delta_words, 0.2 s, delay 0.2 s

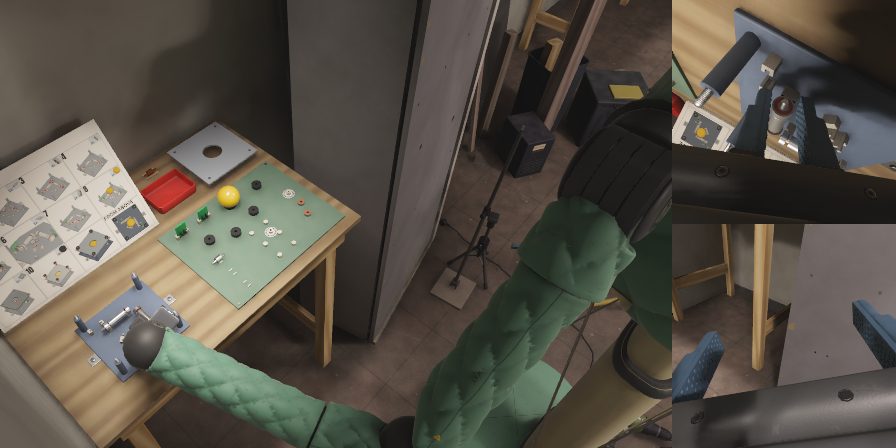R 548 1290 892, -97 14 17, 11 -34 93, 110. L -367 1090 579, -24 77 59, -62 34 -70, 22. Base. Camera 1983, 2 78 63, 100 -3 0

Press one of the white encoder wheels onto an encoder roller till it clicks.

R right 0 L right 9 up 34 near 15 tipright 1 open 18 B500500500
